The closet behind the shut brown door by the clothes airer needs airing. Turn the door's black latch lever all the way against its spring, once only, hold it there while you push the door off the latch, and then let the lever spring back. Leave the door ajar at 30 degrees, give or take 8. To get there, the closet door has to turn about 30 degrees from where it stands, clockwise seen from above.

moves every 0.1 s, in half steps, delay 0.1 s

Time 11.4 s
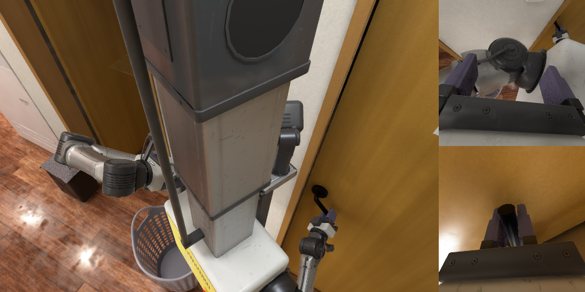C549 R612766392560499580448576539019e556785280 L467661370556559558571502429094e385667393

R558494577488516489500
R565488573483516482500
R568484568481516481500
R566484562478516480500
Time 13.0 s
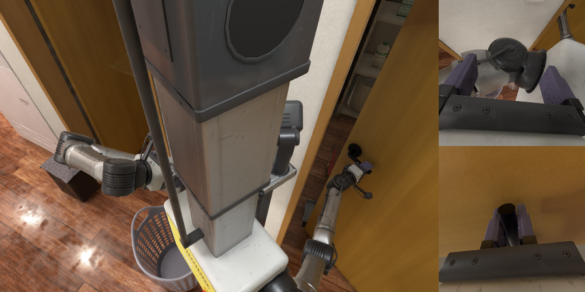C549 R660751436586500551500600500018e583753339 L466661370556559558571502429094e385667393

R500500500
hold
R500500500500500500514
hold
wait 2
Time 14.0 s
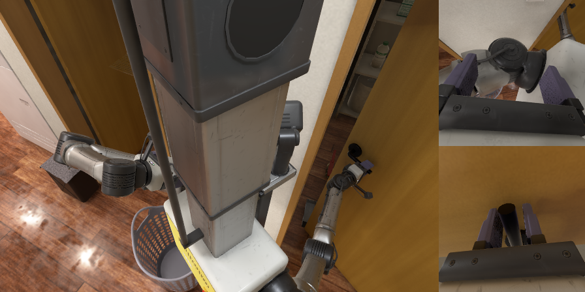C549 R660751436586500551500600500032e583753340 L466661370556559558571502429094e385667393

R482502472500500500540
R466502450500500500540e480556448
R453502430500500500535e472568431
R444500418
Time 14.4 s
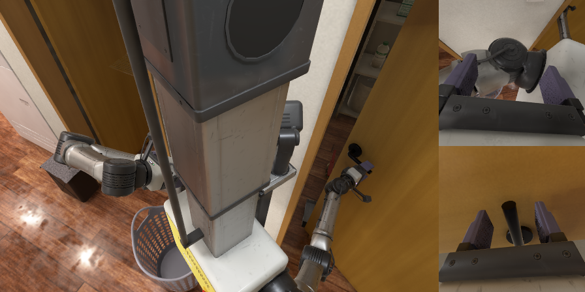C549 R656751430586500551500600500068e580760333 L466661370556559558571502429094e385667393

R441500413
R442500416
R448500423
R460500440
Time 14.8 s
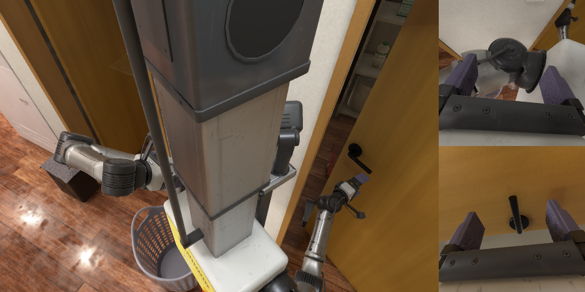C549 R643751412586500551500600500094e572774316 L466661370556559558571502429094e385667393

R471500459
R485498480
hold
hold
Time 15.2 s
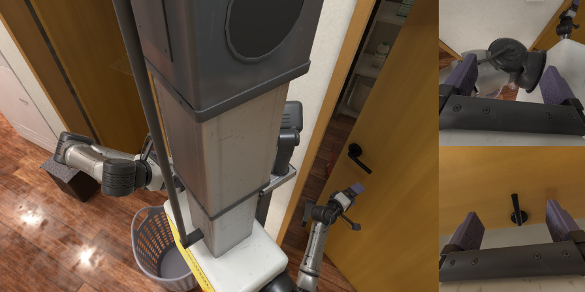C549 R636751402586500551500600500094e567778307 L466661370556559558571502429094e385667393

hold
hold
hold
hold
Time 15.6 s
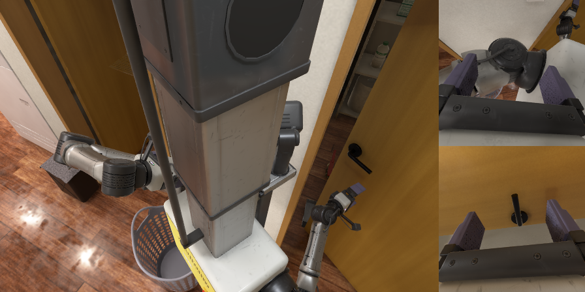C549 R637751402586500551500600500094e567778307 L466661370556559558571502429094e385667393

hold
hold
hold
hold
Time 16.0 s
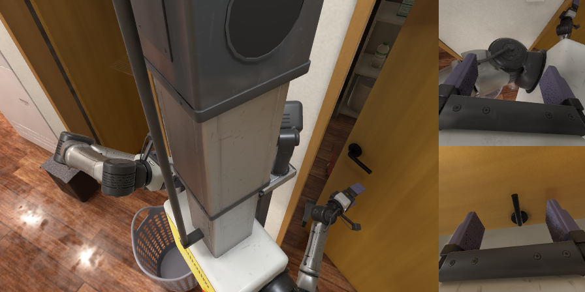C549 R637751402586500551500600500094e567778307 L466661370556559558571502429094e385667393

done
